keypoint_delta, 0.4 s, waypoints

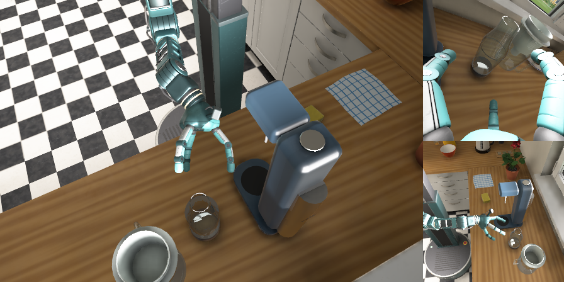R -60 672 316, -2 43 -90, -100 -1 2, 138, tips 0 -77 152, 67 39 152, -67 39 152. Camera 1693, -4 86 50, 100 4 0

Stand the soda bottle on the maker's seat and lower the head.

R507539511495479485487484500t500499500i500500500m500500500
